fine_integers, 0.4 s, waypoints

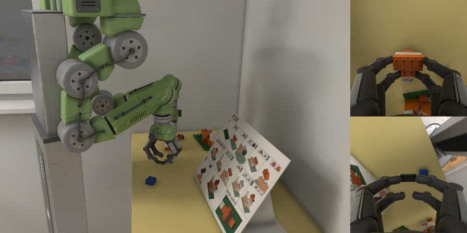R 208 -200 115, 1 0 -100, -61 80 0, 25, tips 19 -21 131, 18 21 131, -18 15 129, -18 -15 129. L 402 88 64, 0 1 -100, 49 87 0, 57, tips 18 35 146, 18 -37 146, -18 -21 146, -18 20 146. Base. Camera -289 -1140 654, 48 82 -33, 87 -50 1
20818,-20025,11503,-10027,29708,16,2514,1850,-2057,13146,1842,2057,13093,-1842,1496,12904,-1842,-1526,12903,40159,8828,6371,-8008,-30340,-85,5653,1801,3505,14566,1842,-3748,14614,-1842,-2100,14590,-1842,1979,14555,0,0,0

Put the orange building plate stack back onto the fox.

20878,-19998,11526,-10032,29723,26,1017,1850,-1688,12971,1842,1426,12827,-1842,1549,12976,-1842,-1579,12976,40026,8977,6478,-8038,-30343,-22,4174,1806,329,13532,1842,846,12855,-1842,1914,12234,-1842,-1840,12379,-11,-6,0
